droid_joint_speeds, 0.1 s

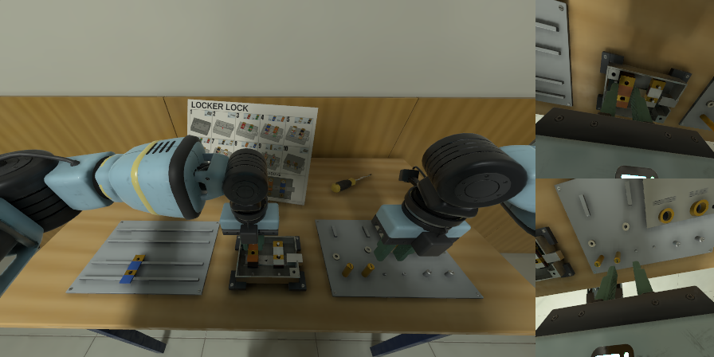R joints 135 59 -98 131 100 -89 71, 383 -241 103, 0 0 -100, 1 -100 0, 29. L joints 119 21 -91 108 90 -89 87, 432 35 52, 0 0 -100, -1 -100 0, 23. Torso joints 381. Base. Head 0 40. Camera 208 0 443, 77 0 -64, 0 -100 0

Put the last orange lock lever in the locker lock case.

[0.00, 0.00, 0.00, 0.00, 0.00, 0.00, 0.00, 0.74, -0.03, -0.01, 0.01, -0.07, 0.06, -0.01, -0.15, 0.85, 0.000, 0.000, 0.000, 0.00, 0.00, 0.00]
